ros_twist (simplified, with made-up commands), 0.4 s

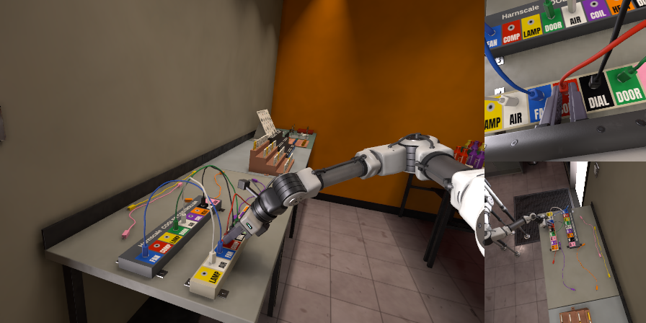R 757 95 54, 56 31 -76, 49 -87 1, 12. Base. Camera 284 502 449, 71 -65 -27, -66 -75 8

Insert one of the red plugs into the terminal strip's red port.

twist: {linear: {x: 0.001, y: 0.001, z: -0.017}, angular: {x: 0.00, y: 0.00, z: 0.00}}
gripper: {position: 0.027}
cmd_vel: {linear: {x: 0.000, y: 0.000}, angular: {z: 0.000}}
